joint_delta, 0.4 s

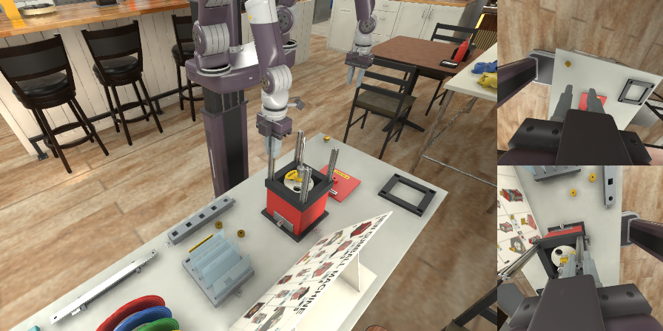R joints 11 24 33 98 0 25 80, 414 -260 294, 0 0 -100, -100 2 0, 15. L joints 23 18 28 113 0 21 70, 354 313 320, 0 0 -100, 100 5 0, 30. Torso joints 868. Base. Camera 835 -742 772, -57 52 -64, 69 73 -2

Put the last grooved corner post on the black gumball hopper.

R502496503504507493492521 L501498500502500500499500 B500500500
